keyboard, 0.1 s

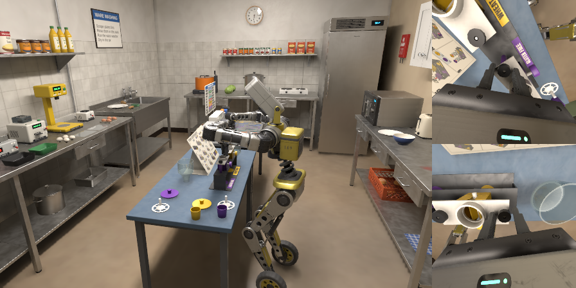R 96 681 2027, 0 100 -1, 3 1 100, 36. L 48 682 1823, 0 100 0, 46 0 -89, 36. Base. Camera 875, -1 32 95, 100 2 0

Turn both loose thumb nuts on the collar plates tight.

R> x36 L> x36
